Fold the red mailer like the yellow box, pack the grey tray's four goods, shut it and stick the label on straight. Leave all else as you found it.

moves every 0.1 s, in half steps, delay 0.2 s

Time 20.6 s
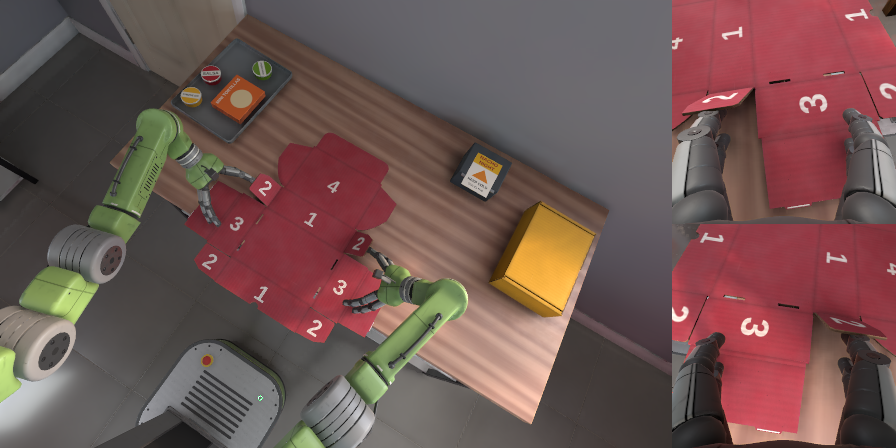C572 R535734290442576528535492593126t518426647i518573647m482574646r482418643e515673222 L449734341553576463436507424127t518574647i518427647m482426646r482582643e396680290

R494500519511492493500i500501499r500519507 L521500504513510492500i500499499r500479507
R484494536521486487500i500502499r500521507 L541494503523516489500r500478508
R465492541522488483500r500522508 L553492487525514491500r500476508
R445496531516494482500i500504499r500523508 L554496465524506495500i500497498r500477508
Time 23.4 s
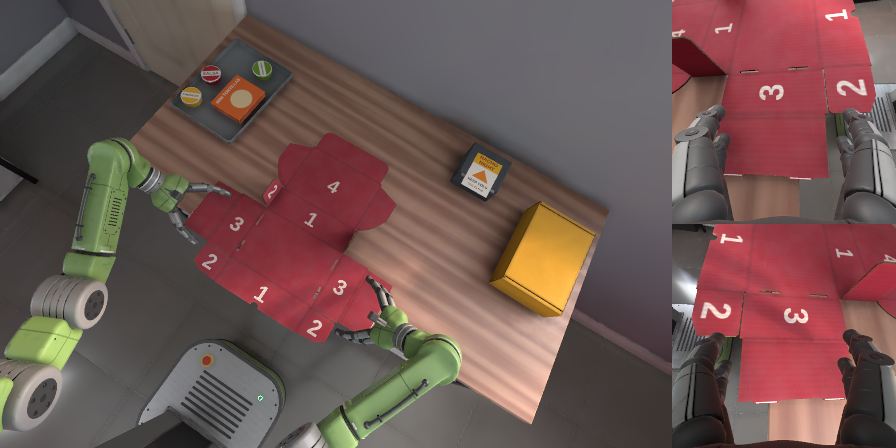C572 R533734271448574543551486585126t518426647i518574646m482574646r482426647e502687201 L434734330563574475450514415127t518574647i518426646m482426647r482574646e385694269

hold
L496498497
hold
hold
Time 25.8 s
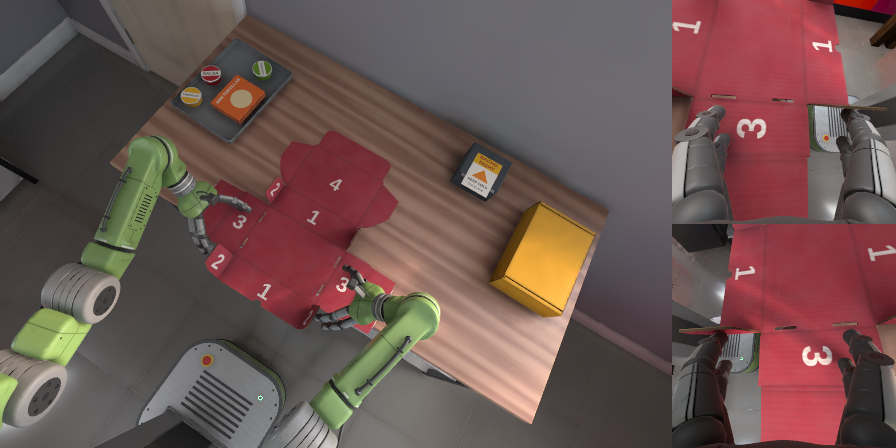C572 R516732279442579519550516585126t519429648i518574646m482574646r482426647e497679212 L450731318545579458449484415127t519572648i518426646m482426647r482574646e396686271

R432508518501496476500 L550508452520504512500t500501499
R441514515507498473500t500498499 L543516456525502507500m500501500
R457518513511500476500 L533518470528500501500t500502499
R473516511514500480500 L522516481526500497500
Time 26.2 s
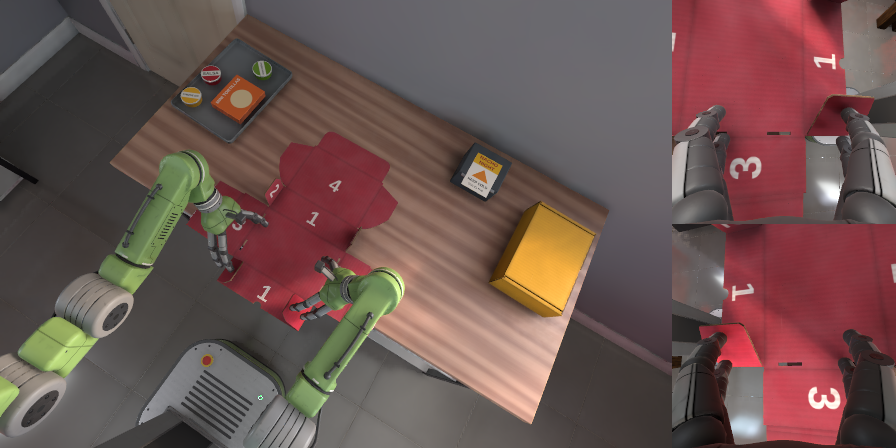C572 R502733284454588514550512586126t518427647i518574646m482574646r482426647e486683210 L460733309534588466449487415127t519572647i518426646m482425647r482574646e401690262

R487510508511500489500 L511510493516502496500
R496498500t500503500i500496500m500496500r500504500 L501498496t500497500i500503500m500503500r500496501
R498464484502500502500t500509500i500491500m500490500r500510500 L487464490t500491500i500509500m500509500r500490501
R500428468t500512500i500487500m500487500r500513500 L472426481498498496500t500488500i500512500m500512500r500487501
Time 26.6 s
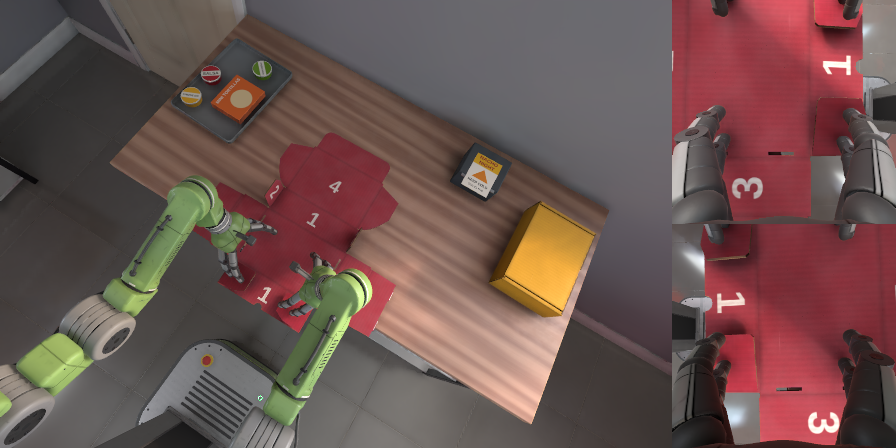C572 R498735286465591521551500586126t519426646i518574646m482574646r482425646e481688207 L464735306535591479448500414127t519574647i518426646m482426647r482575646e400695257

R506402467502502502500t500510500i500489500m500488500r500513500 L468402484t500489500i500512500m500511500r500488500
R511402476t500507500i500495500m500495500r500506500 L473404493t500492500i500511500m500511500r500490500
R511436489t500499501i500496501m500495501r500505501e511466509 L484436500t500494500i500505500m500504500r500491500
Rt500507502i500481502m500481502r500519502 Lt500495500i500505500m500504500r500496500
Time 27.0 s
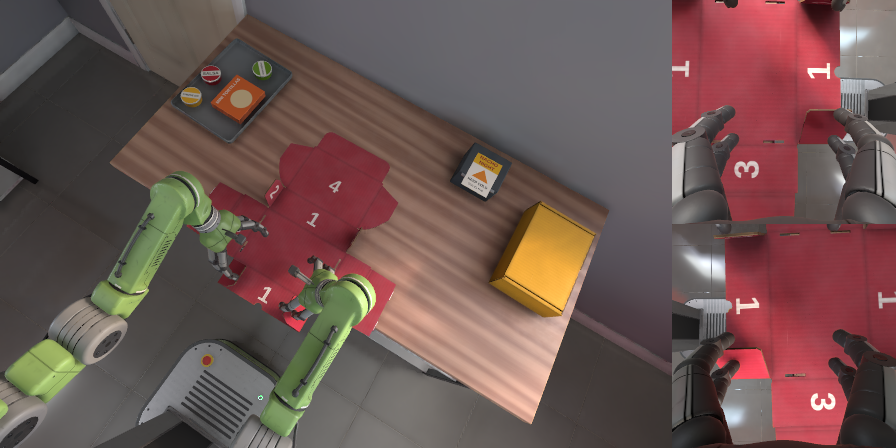C572 R498721281464591522552499586105t519439647i518560646m482560646r482440646e481680204 L460721304537591479449501414105t519561647i518440647m482439647r482560647e397687255

Rt500497499i500499500m500499500r500501500 Li500501500m500500499r500501500
Rt500502499i500503499 Lt500495501i500518500m500518500r500484500
Lt500502500i500502500m500501500r500499500
Lt500500499i500502500m500503500r500499500
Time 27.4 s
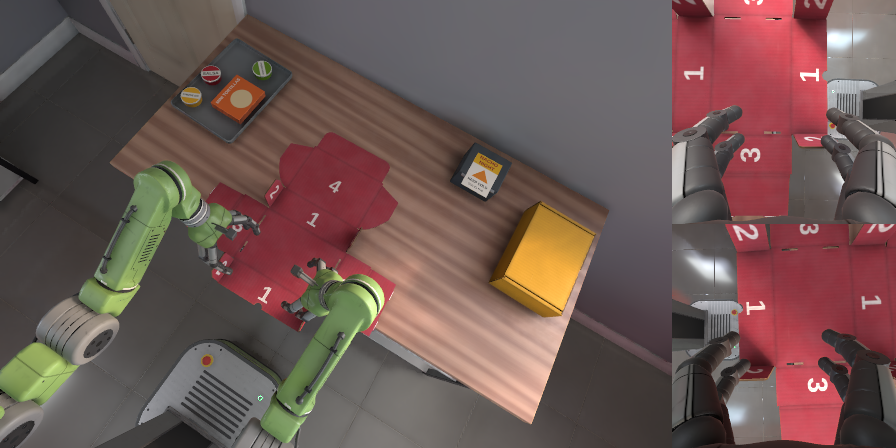C572 R500716281464591522552500586095t519441647i518552648m482551648r482448648e482678204 L458716304536591478449500414093t519554647i518446647m482444647r482555647e397684256

Lt500500499i500493499m500495499r500506499
Li500496500m500498500
R495498493502500500500 L505496507502506502500t500495500i500504500m500505500r500497499
R488494481506502497500e487518479 L513490521508518503500t500492500i500505500m500505500r500495500e510492513
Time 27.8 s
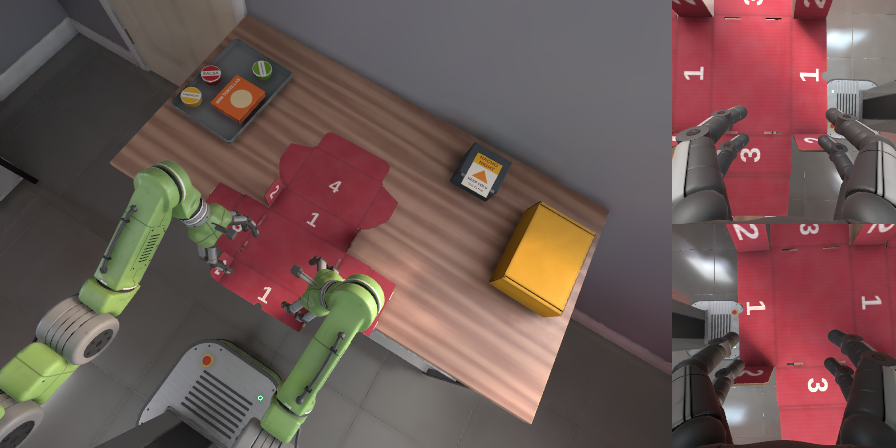C572 R499715281464591522551500586099t519442647i518558647m482557647r482442646e482678204 L458715304536591478449500414089t519554646i518449647m482449646r482552647e397684256

R480494472508502497500e480530468 L518484528515526504500t500494500r500495500e525470527
R475496473510502497500e490518481 L518484530517530504500i500505500m500505500r500494500e528468529
R469500480509502495500e488506483 L518484532517530504500t500499500i500505500m500505500r500495500e528474531
R465506490509504495500e486504484 L518490534517528504500t500499500i500505500m500505500r500495500e528484529
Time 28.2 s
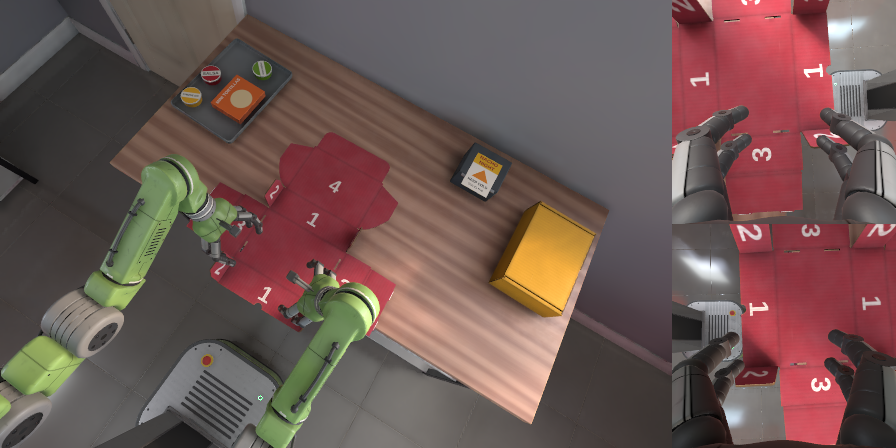C572 R497715277466590526552495585099t519442647i518558647m482558647r482442646e478683198 L461714309532593480438504422078t519547646i518453647m482453646r482548647e401679261

R462508499509504495500 L517492536517528504500t500497500i500505500m500505500r500495500
R464508502511504495500 L516496534517528504500t500496500i500505500m500505500r500495500
R464508504512502497500 L516498534517530504500t500496500i500505500m500505500r500495500
R466510506510502497500 L518498534519530504500t500495500i500505500m500505500r500495500
